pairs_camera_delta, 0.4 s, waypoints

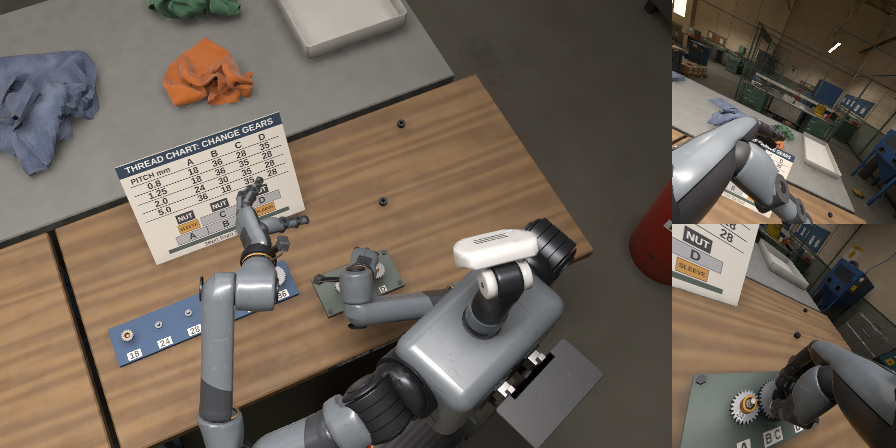R 54 125 1788, -1 45 89, 27 -86 44, 16, tips 16 30 123, 25 62 124, 6 63 124, -14 42 57. L -110 -40 1385, 53 -43 73, 79 57 -24, 96, tips 17 13 122, 29 -106 123, 6 -107 125, -18 -107 121. Base. Camera 2581, 0 -45 -89

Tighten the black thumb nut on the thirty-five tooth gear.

R: position x=+2 y=+2 z=+0 rotation rx=-0.3 ry=-5.1 rz=-11.1 grip=+5 thumb thumb_x=+0 thumb_y=-3 thumb_z=+0 index index_x=+0 index_y=+1 index_z=+0 middle middle_x=+0 middle_y=+4 middle_z=+0 ring ring_x=+0 ring_y=-1 ring_z=+0 | L: position x=+1 y=+0 z=+0 | base forward=+0 left=+0 turn_left=+0.0
